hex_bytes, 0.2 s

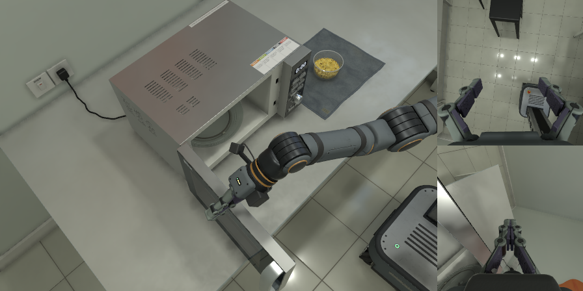R -62 769 287, -70 66 -28, -62 -75 -23, 0. L 789 766 -88, -16 93 -33, -80 8 60, 106. Camera 1107, -6 86 51, 100 7 0

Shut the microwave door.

8316CC97A800800800FFF8037FC8038008007FF000
